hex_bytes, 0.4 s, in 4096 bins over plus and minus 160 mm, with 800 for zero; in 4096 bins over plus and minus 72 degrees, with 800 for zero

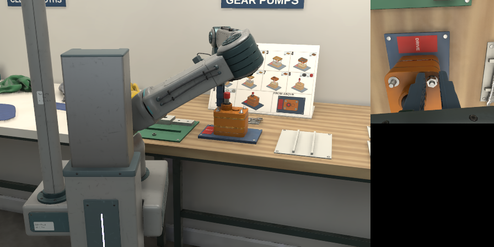R 120 389 1441, 0 100 0, 27 0 96, 18. Camera 492, 0 31 95, 100 1 0

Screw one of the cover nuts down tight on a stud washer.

8097F98017FE8027B8D61
